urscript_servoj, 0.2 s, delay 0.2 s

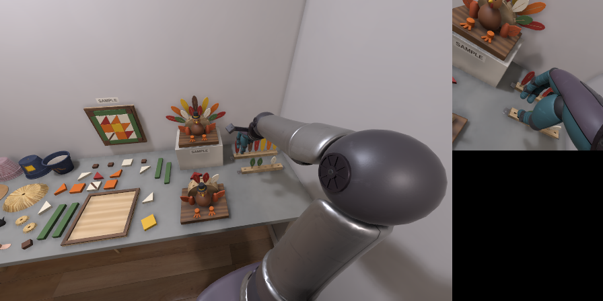R joints 71 11 55 106 3 27 -9, 533 -127 218, 9 9 -99, 98 -20 7, 19, tips 15 30 125, 24 64 126, 6 64 125, -10 40 66, -21 39 60. Torso joints 546. Base. Head -20 40. Camera 21 124 681, 72 -26 -64, -34 -94 0
servoj([1.2369, 0.1969, 0.9513, 1.8449, 0.0593, 0.4758, -0.1584])
rq_move(204)
set_thumb([0.015, 0.030, 0.125])
set_index([0.024, 0.064, 0.126])
set_middle([0.006, 0.064, 0.125])
set_ring([-0.010, 0.040, 0.066])
set_little([-0.021, 0.039, 0.060])
set_torso([0.546])
set_base([0.000, 0.000, 0.0000])
set_head([-0.3417, 0.6971])

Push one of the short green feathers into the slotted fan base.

servoj([0.7374, 0.3510, 0.4429, 1.7900, -0.6361, 0.3307, 0.2489])
rq_move(206)
set_index([0.024, 0.063, 0.126])
set_middle([0.007, 0.064, 0.125])
set_little([-0.021, 0.039, 0.059])
set_head([-0.3388, 0.6985])
